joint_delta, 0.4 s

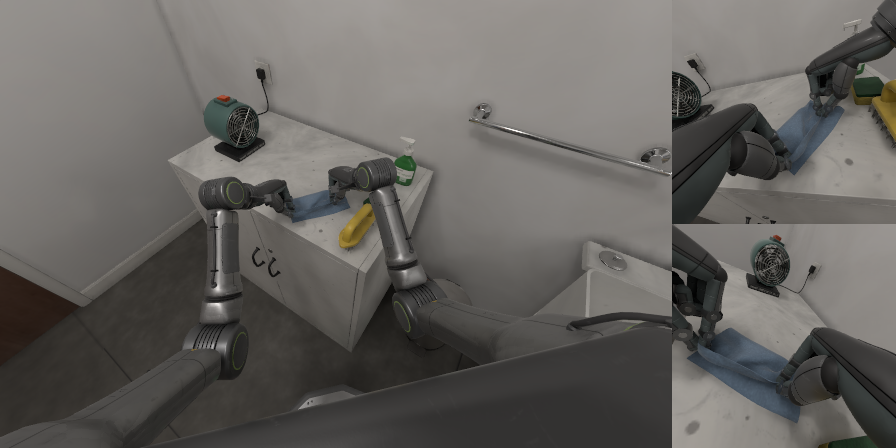R joints 29 0 101 12 -83 3, 711 -123 25, 10 18 -98, 97 20 14, 0, tips 15 50 148, 20 61 149, 7 53 74, -12 51 67, -26 50 60. L joints 30 -7 99 20 -86 1, 675 16 33, -4 -36 -93, -92 37 -10, 0, tips 14 -51 148, 20 -61 149, 8 -54 75, -12 -51 66, -26 -50 60. Torso joints 787. Camera 132 -15 611, 63 -13 -77, -20 -98 0

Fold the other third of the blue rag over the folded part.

R513498527469445519500t509540479i509460476m500500501r500500500l500500500 L501493497497505493500t508459478i509541476m500500500r500500500l501500500
